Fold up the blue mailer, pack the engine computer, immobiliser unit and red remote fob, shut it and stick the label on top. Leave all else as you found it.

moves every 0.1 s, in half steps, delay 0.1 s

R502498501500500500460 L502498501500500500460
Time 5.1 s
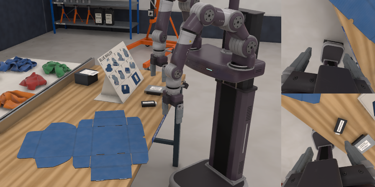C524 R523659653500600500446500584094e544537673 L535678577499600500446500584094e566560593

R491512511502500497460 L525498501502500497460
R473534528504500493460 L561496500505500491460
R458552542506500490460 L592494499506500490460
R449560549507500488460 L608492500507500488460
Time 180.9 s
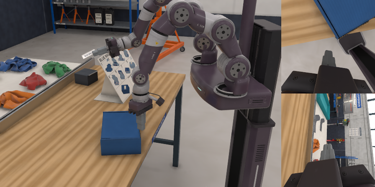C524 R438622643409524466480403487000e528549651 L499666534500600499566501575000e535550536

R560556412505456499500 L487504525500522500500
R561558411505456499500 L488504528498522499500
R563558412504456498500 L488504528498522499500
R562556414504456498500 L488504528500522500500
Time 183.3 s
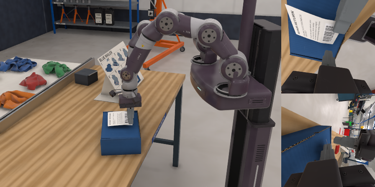C524 R488676579507539408519409463000e507587633 L488675562501600495599500516000e527561554

R503512499 L501528522499502502500
R503506499 L503524511
L502518504
L502512501
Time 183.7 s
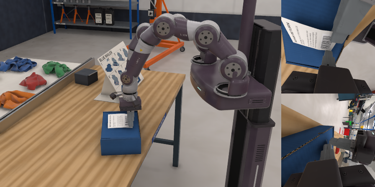C524 R488679579506539408520409463000e506590633 L488681566500600494599500515000e525566558

L501508498
L501504498
hold
hold
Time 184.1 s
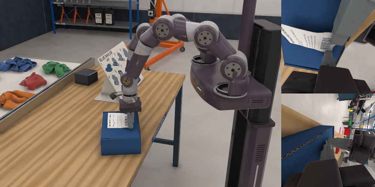C524 R488679579506539408520409463000e506590633 L488683566500600495599501515000e524568559

R503498499500500500512
hold
hold
hold
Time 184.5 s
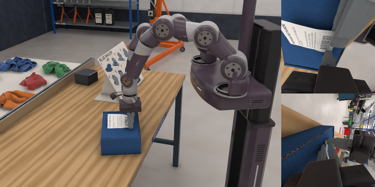C524 R488679579506539408519409463012e506590633 L488683566500600495599501515000e524568558

hold
hold
hold
R501498503 L503500499
R500498507 L503502499
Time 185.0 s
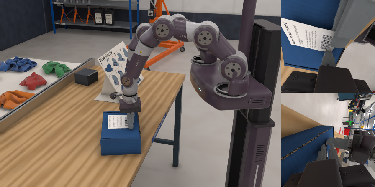C524 R488679579506539408519409463012e506590633 L488683566500600495599501515000e524568559

R501498514 L503504499
R501498522
R501498529 L502502501
R501498533 L500502500
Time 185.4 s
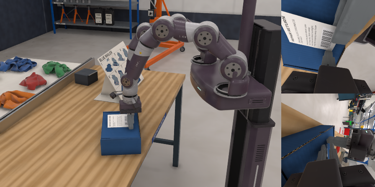C524 R488679582506539408519409463012e506590635 L488684566500600495599501515000e524568559

R500494535 L501502498
R499492532 L501502498
R500492519
R500496504
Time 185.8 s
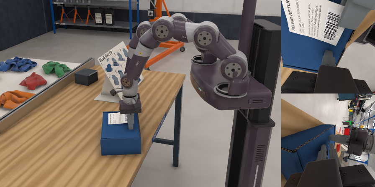C524 R487678589506539408519409463012e507590641 L488684566500600495599501515000e524569559

hold
hold
hold
hold
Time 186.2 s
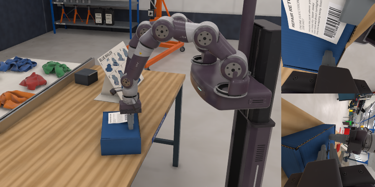C524 R487678590506539408519409463012e507590641 L488684566500600495599501515000e524569559

R503498499500500500488 L501490498
L501476498
L502462497
L500456496502498501500
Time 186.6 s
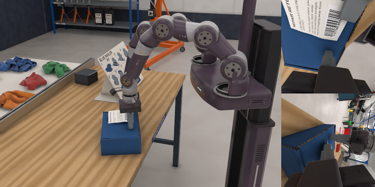C524 R487678590506539408519409463000e507590641 L487682566500600495599501515000e525567558

R503496495 L480464502506494501500
R502494492 L457476509511490502500
R501494491 L446484512514488504500
R502494489 L446484512516486505500
